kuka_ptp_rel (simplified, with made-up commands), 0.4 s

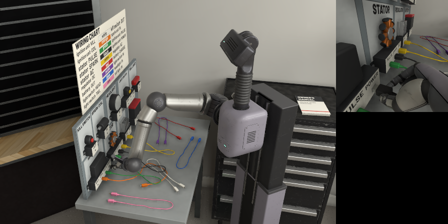R joints 107 13 16 86 85 72 35, 532 -306 56, 58 -45 -68, -62 -78 -2, 5, tips 13 28 104, 13 53 105, 6 38 53, -8 36 47. Torso joints 789. Base. Camera 836 1043 1122, -35 -80 -49, -91 40 -1

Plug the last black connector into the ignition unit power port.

PTP_REL {A1 -1.15, A2 -0.01, A3 0.52, A4 -3.00, A5 1.48, A6 0.63, A7 -1.38}
GRIP(0.0)
